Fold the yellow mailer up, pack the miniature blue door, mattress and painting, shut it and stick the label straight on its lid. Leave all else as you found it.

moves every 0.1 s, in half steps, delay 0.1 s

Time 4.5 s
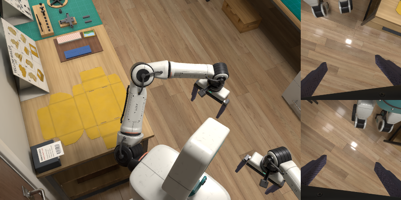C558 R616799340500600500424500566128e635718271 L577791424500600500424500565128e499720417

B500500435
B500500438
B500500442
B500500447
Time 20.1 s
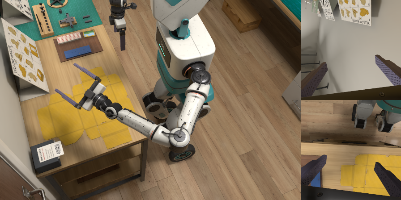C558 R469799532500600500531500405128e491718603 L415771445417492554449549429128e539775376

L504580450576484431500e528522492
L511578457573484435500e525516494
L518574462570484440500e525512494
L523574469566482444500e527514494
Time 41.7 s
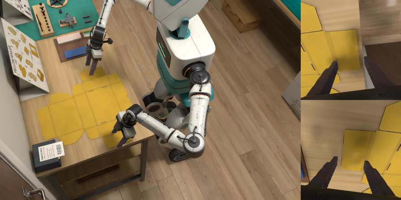C558 R423850520471594481538493408070e462767603 L469850409466594493539508408070e554778372

R498526500 L500526502
R500520500 L500520502
R502516500 L500512500
R502514498 L500508502
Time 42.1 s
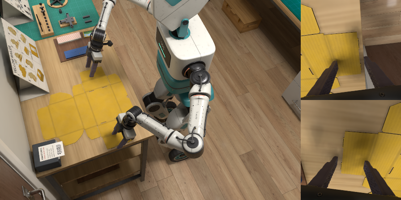C558 R423854520471594481538493408070e462770602 L469855410466594493539507408070e553780372

R504508490 L496504510
R506506485 L494502513
R507504481498498498500 L492502515
R507504479 L494502513500500500500
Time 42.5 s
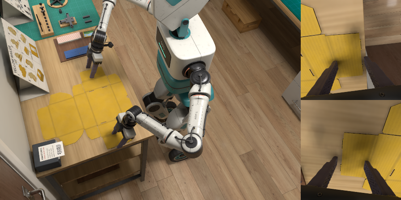C558 R423856519470594482538495407071e461770601 L469856411466594493539507408071e552780372

R504500486 L494500509
R503496494e502492502 L497498506
R507494509 L499496518e494498501
R508492524 L503494531e485494504
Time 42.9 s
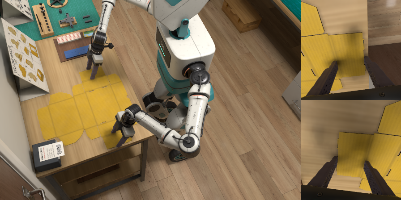C558 R424856517471594482538494408070e460770599 L468856412467594492539506408071e550781373

R509494530 L506494539
R509498530 L506498539
R509498530498500500500 L504500539502502500500
R510498528 L504500537
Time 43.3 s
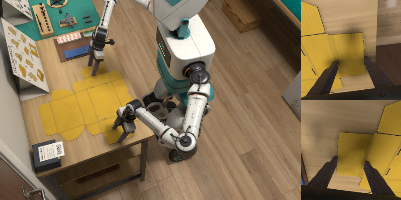C558 R425855524471594482538494408070e464769605 L469855419466594492539506408071e546780374

R507502517 L504502525
R501504504 L500504510
R499502504 L503502496
R496496512 L506496487
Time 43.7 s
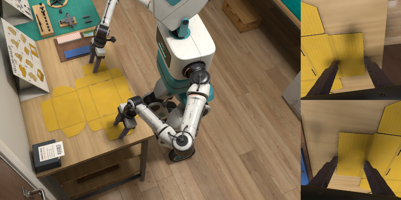C558 R426855529471594481538494408070e467769610 L470855424466594492539506408071e544781374

R494480515 L506482485
R494470511 L504472488
R497480506 L503480492
R500494502
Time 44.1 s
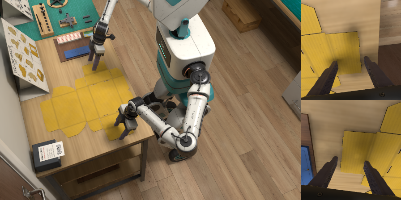C558 R425852531471594481538493408070e469768612 L471853421466594493538507408070e547780373

hold
R500500500
R503494496500500502512 L498496500502496500510
R512462478495500515500 L496472501515480505500
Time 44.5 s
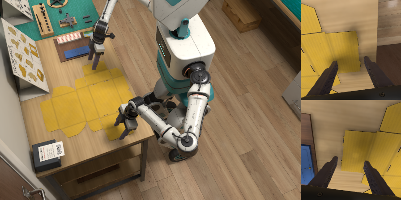C558 R425851531471594481538493408070e469768613 L471851421466594493539507408070e548779373

R523434455492502527523 L492448501529462509520
R540448425491502533500 L473452504535456508500
R552482401490500535535e447504427 L452470508538454506509
R559500388491500533500e430516383 L437486512540454504500
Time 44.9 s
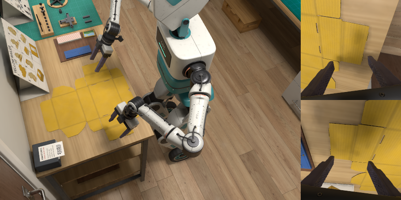C558 R432841519452585476539496408100e468767610 L467842421462592503561528426098e552778372

R561500386491502533512e429532353 L435492514540456504510
R561498388488502535500 L435496512538456502500
R558504394489500533511e467556329 L435496512538458500510e474510508
R546538414492500527500e491566353 L437498514541458498500e472508508
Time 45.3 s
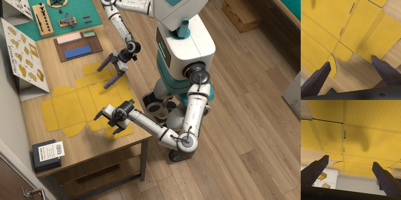C558 R445841494432568471538499408126e453774579 L453840424457589517581546463118e547780373

R534566439493500519500e509574392 L435496512541458496505
R519560469496500510500e511554443 L435498514541460495500
R505538493 L435496514541460495500
R500524500500498500500 L437496512542460493500
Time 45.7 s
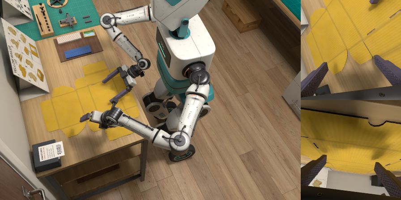C558 R452852483424557469538500407128e453788555 L438840427453583530588548506124e540783376

R500520500 L435496512544462491500
R500516502 L435498512545462487500
R502516502 L435498512543464487500
L435500514543466485500
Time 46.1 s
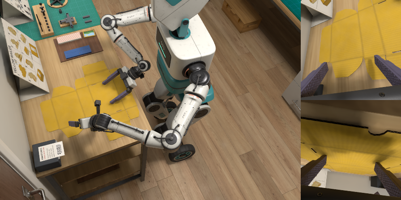C558 R451854483424556468538500408128e454790555 L424839430450575542584530546124e531787380

L433500512545466483500
L435508512543468483500
L442520511537472484500
L463542506522484489500
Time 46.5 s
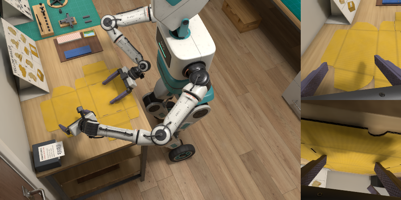C558 R451854482423556468538500408128e454790554 L410840433447566554571499571124e521793388

L484554501
L496538499500498502500e499512504
hold
hold
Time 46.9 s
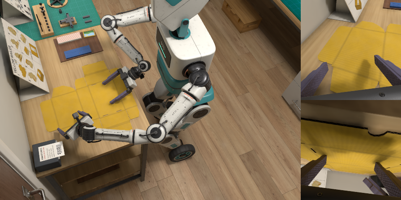C558 R451854482423555468538500408128e454791554 L406848433447564555567492574124e517798393

hold
R501520504 L499522496
R501524504 L499538494
L500536498
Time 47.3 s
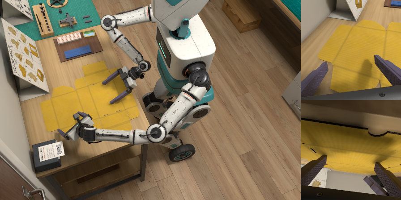C558 R451854482423555468538500408128e454791554 L407851433446564555567493574124e517798393

L500522500
L503512505
L507510507
L513508510
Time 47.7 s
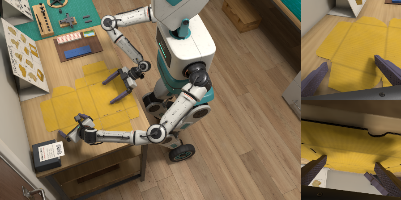C558 R451854482423555468538500408128e454791554 L407854433445563555567494574125e517800394

L512508512
L509504509
L507500507
L507488507
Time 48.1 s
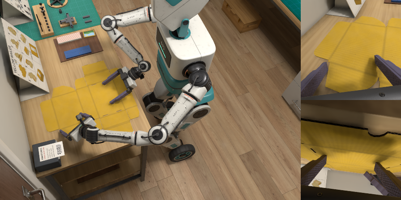C558 R451854482423555468538500408128e454791554 L408854434445563554567495574125e519801393

L507474507
L509456509
L513446510
L520436513
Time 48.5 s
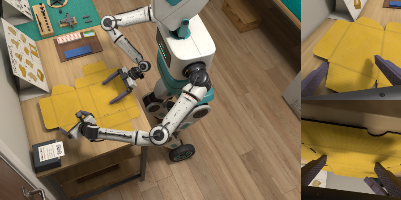C558 R451854482423555468538500408128e454791554 L409847434445564554567494574125e520798391

L526432516e518462475
L533428520
L541428523501504496500
L549434522501512496500
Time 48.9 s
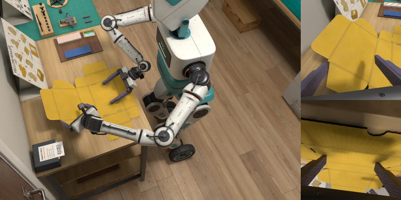C558 R451854482423555468538500408128e454791554 L414831436445564554566495575125e524790385

L547450520503518496500
L507502507504506499500
L464552498502492498500
L447576487500490498500
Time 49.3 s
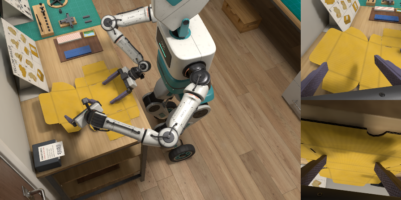C558 R451854482423555468538500408128e454791554 L420824438448564557570494571124e527787382

L452580482
L455578481
L458570483
L473542490
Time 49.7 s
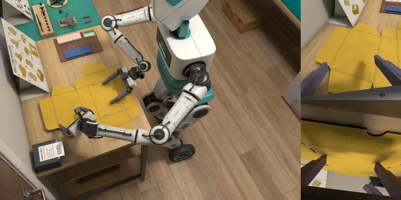C558 R451854482423555468538500408128e454791554 L408842435447564555568493573124e520794390

L491514494
hold
hold
L498502500
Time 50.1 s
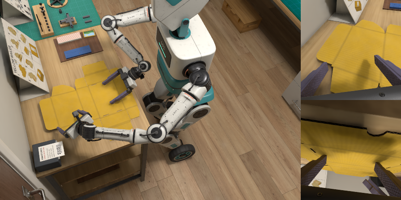C558 R451854482423555468538500408128e454791554 L406846434446564555567493574124e517797393

hold
L496504499
hold
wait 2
L502534498e504506501
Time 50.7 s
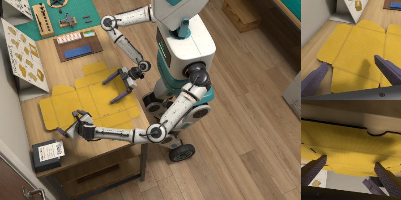C558 R451854482423555468538500408128e454791554 L406846434446564555567494574124e517797393

L508560499502498500500
L512544502
L513510506
L513480506
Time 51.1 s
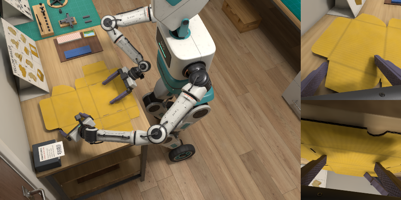C558 R451854482423555468538500408128e454791554 L408854434446564555567493574124e519800393

L515460506
L520434511
L530416515
L535418520
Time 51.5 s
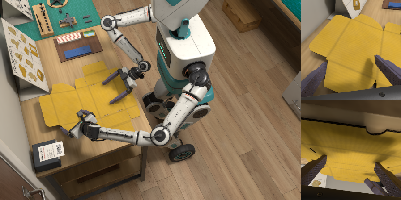C558 R451854482423555468538500408128e454791554 L411844435445564554566494575125e522796389

L539430521501504496500
L546438518500512498500
L554440517502520498500e526474480
L560444518502524498500e521476483
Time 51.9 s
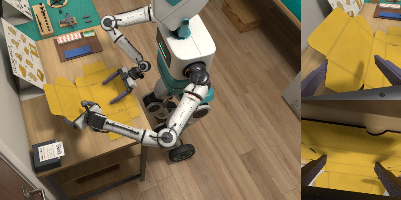C558 R451854482423555468538500408128e454791554 L419828438447564555569494573125e528788383

L564450516502526500500e525482484
L566456517502526500500
L568462519502524500500
L572468520502524500500
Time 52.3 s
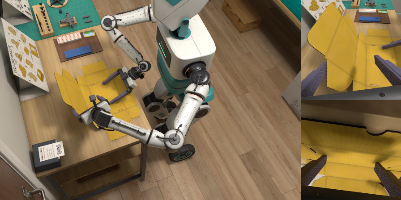C558 R451854482423555468538500408128e454791554 L434816441458564565581494559125e533784379

L574474520504524501500
L576482518504524501500
L576490518504522501496
L577496523504518499500
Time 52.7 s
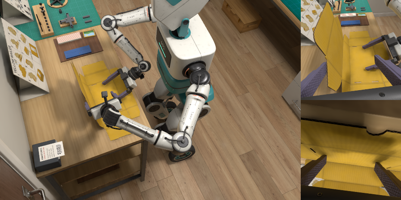C558 R451854482423555468538500408128e454791554 L450810446469562572590494543124e541783376

L579500527504512499476
L572512530506506501500
L562524528506502501479
L555536523504502499500
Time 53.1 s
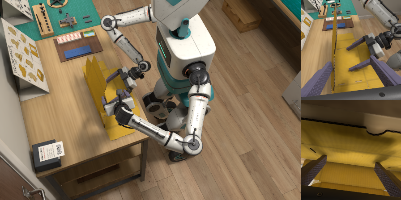C558 R451854482423555468538500408128e454791554 L468810452475559577594494535101e553784373

L547540522504500499489
L544546519
L542550519
L538550516
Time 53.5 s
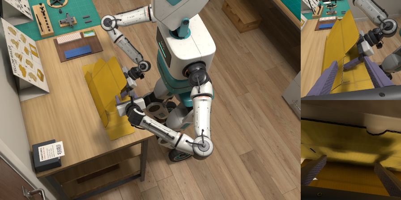C558 R451854482423555468538500408128e454791554 L479818457475557578593493535070e564784372

L532542513
L519528509
L502508500
L475476490
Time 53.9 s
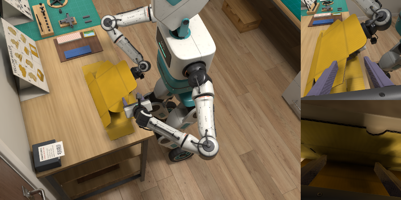C558 R451854482423555468538500408128e454791554 L486827460475557578593493535070e569784372

L451450476e464494498
L444444459
L449452439
L468470410498500500500
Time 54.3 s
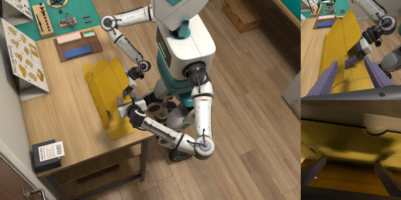C558 R451854482423555468538500408128e454791554 L480820456475557578594493535070e563783371

L489486395
L497496431
L498502477
hold
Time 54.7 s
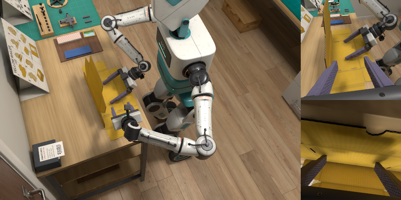C558 R451854482423555468538500408128e454791554 L475814436476558578594493535070e564782371

hold
hold
R503504505 L529540509498500502500
R501486504506500489497e495476507 L557578523497498506500
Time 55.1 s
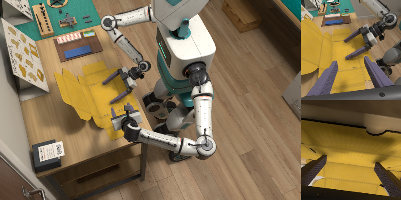C558 R451854482423555468538500408128e454791554 L475814436475558578594493535070e564782371

R494484497512500474500e488454522 L557586548499496508500
R493494491519500455493e489450533 L541578573499496508500
R494502489523500445500e494458527 L522572591497498506500
R496502487523498445495e495462517 L506564598497498506500
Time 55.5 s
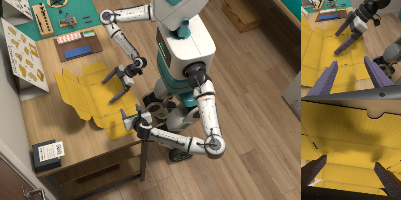C558 R451852482435572474538501408122e452783558 L485831447471558576593499537070e575781372

R496502487521498445500 L489554604497496506500
R498504489523500445497 L477544608497496506500
R498504489523500445500 L468538608499496508500
R498502489520498449500 L470534600499496508500
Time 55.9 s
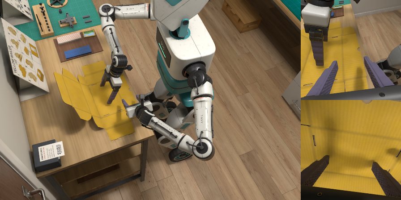C558 R449853479471595489539501408114e452777559 L484843470467558574592503539070e564791373

R501502494511498467500 L482520562e444534519
R502502498 L493506519
hold
L498502498
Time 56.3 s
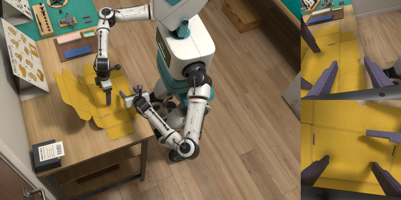C558 R449853478496600498540500408114e452779554 L480848484464557574591507540070e552799377

hold
hold
R500514500 L500520498
R500526500 L500538498
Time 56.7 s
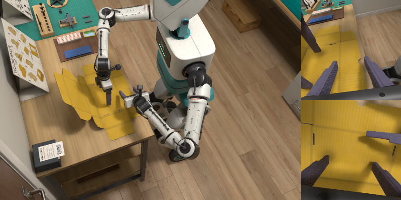C558 R449853478495600498540500408114e452779554 L480848484463557573591507540070e552799377

R500528500 L500536498
R502524500 L498522498
R504526501 L490510496
R508532503 L483506493
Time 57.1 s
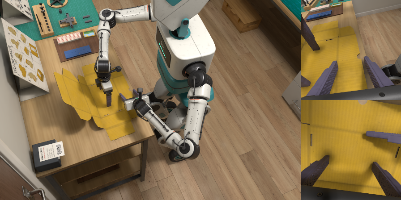C558 R449856478495600498540500408114e452781554 L480854484463557574591507540070e552802378

R514534504 L473506490
R517534507 L472506487
L476504488
R517534507503500494500 L476502488
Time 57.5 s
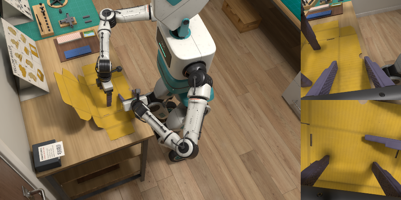C558 R449856478493600497540500408114e452781554 L478854483466557575592504539072e550801378

L476498488
L474490488
L474482486
L472476485497494508507
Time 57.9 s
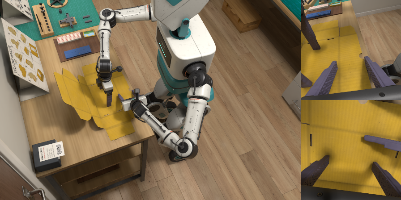C558 R449856478493600497540500408114e452781554 L478854483467558575592504538073e550801378

L468474485
L464470482
L461470479
L457474479499494508500
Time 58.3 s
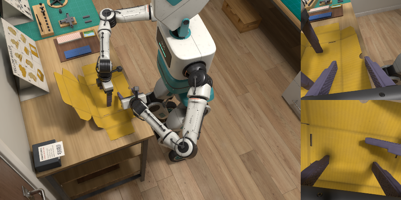C558 R449856478493600497540500408114e452781554 L477849483467558575593504538073e549800377

L453480476
L459484479
R510534504 L486494488
R504534501 L517506495e526488490
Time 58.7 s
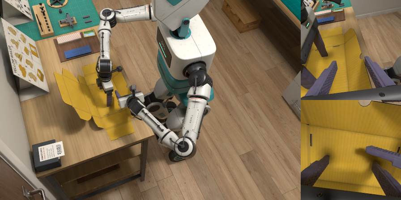C558 R449856478492600497540500408114e452781554 L475844482469557576593502537074e548798377

L540528478
L551542458
L542544440
L527536435
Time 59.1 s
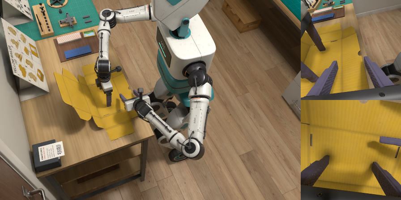C558 R449857478495600498540500408114e452781554 L482848477463557573591507540070e558795374

L503520454
L485500479
L481484491
L477472490
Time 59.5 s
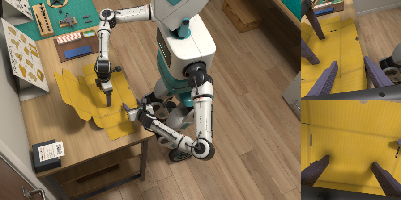C558 R449857478495600498540500408114e452781554 L485853467464557574591507540071e565792373

L470468487
L462468484
L451470478
L439476474
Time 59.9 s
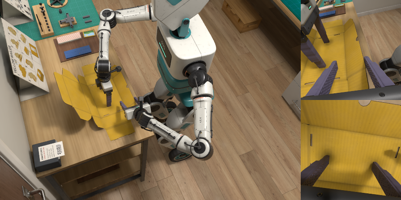C558 R449857478495600498540500408114e452781554 L481846466465557574592506539072e564791373

L432488469
L432498471
L437508474
L445514477
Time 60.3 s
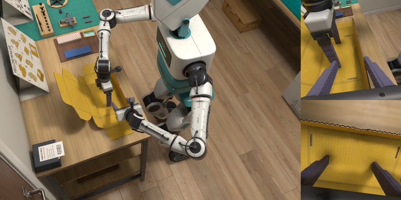C558 R449857478495600498540500408114e452781553 L470842461465557574592506539071e557792374

L456522481e475508506
L468524485
L478520488
R502532500 L489510494
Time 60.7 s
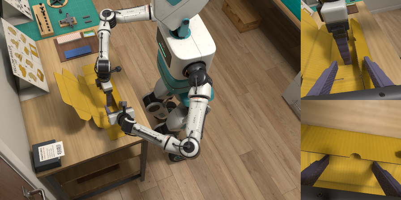C558 R449857478495600498540500408114e452781553 L461845457465557574592506539071e552795375

R502530500 L506492501
R502526500 L521476507
L517480507
hold
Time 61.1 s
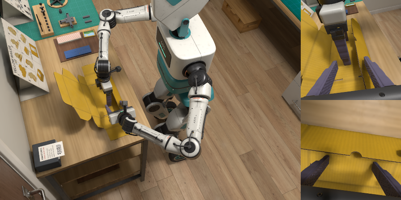C558 R449857478495600498540500408114e452781553 L464843458464557574592506539070e554793374

L496500499
hold
L503498494
L534486475506500501500
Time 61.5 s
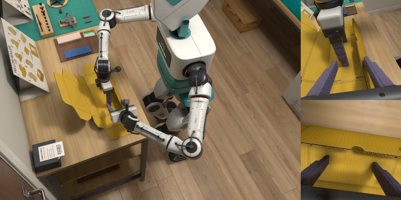C558 R449857478495600498540500408114e452781553 L465842458464557573592507540070e555793374

L570478453510500500500
L585486437512500500500
L582500430512500500483
L578522433512502500500
